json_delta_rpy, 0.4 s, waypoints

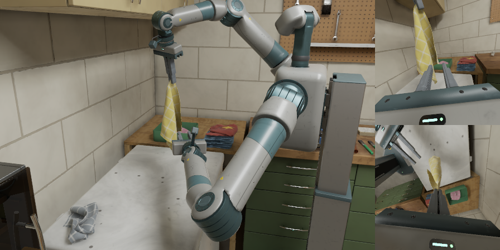R 573 30 440, 1 -32 -95, 95 -29 11, 2. L 482 103 221, 53 -85 0, -85 -53 0, 31. Base. Camera -35 1243 665, 38 -87 -30, -91 -40 1

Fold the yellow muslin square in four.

{"right": {"position": {"x": -0.1, "y": -0.1, "z": 0.1}, "grip": 0.00}, "left": {"position": {"x": 6.0, "y": -9.5, "z": 0.1}}, "base": {"forward": 0.0, "left": -0.1, "turn_left": 0.0}}
